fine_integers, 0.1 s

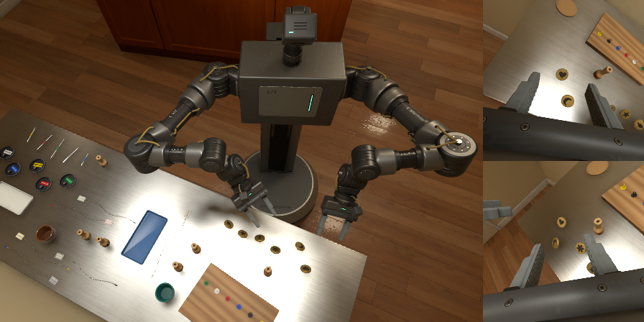R 535 -70 237, 54 55 -64, 61 -78 -16, 56. L 566 148 202, 68 -23 -70, -15 -97 17, 64. Base. Camera 873 -80 1275, -46 -7 -88, -7 100 -4
53463,-7031,23724,-24135,-7324,-10466,5597,56591,14793,20204,27076,-1074,10965,6441,0,0,0

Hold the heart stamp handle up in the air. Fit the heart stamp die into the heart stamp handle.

56970,-7212,19184,-24196,-7711,-11087,5597,58219,12829,16339,27601,-1199,11266,6441,-1,-1,4
